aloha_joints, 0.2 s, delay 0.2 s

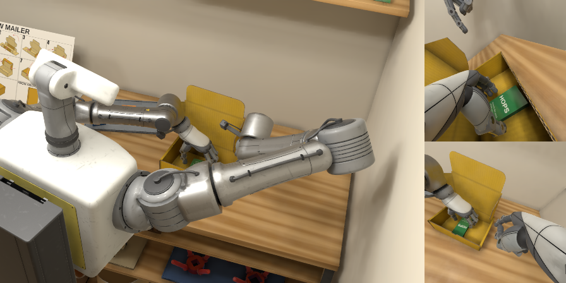R joints 100 72 -122 133 46 -36 104, 540 -184 997, -23 24 -94, 97 10 -21, 0, tips 27 85 102, 31 119 131, 5 44 70, -11 41 63. L joints 49 31 -60 96 64 -56 -13, 613 -8 837, 0 0 -100, -23 97 0, 70, tips 12 -8 134, 25 -94 135, 7 -94 135, -11 -95 131. Torso joints 767. Base. Camera -522 -645 2111, 66 34 -67, 50 -86 6
[0.853, 0.537, -1.044, 1.678, 1.123, -0.980, -0.221, 0.67, 0.012, -0.008, 0.134, 0.025, -0.094, 0.135, 0.007, -0.094, 0.135, -0.011, -0.095, 0.131, 1.738, 1.263, -2.136, 2.327, 0.794, -0.634, 1.807, 0.00, 0.027, 0.085, 0.102, 0.031, 0.119, 0.131, 0.005, 0.044, 0.070, -0.011, 0.041, 0.063, 0.767, 0.000, 0.000, 0.000]

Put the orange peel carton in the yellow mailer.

[0.936, 0.599, -0.998, 1.816, 1.180, -1.077, -0.110, 0.70, 0.011, -0.006, 0.134, 0.025, -0.096, 0.135, 0.007, -0.095, 0.135, -0.011, -0.096, 0.131, 1.739, 1.263, -2.137, 2.327, 0.796, -0.634, 1.807, 0.00, 0.027, 0.085, 0.103, 0.031, 0.119, 0.131, 0.006, 0.043, 0.070, -0.011, 0.041, 0.064, 0.767, 0.000, 0.000, 0.000]
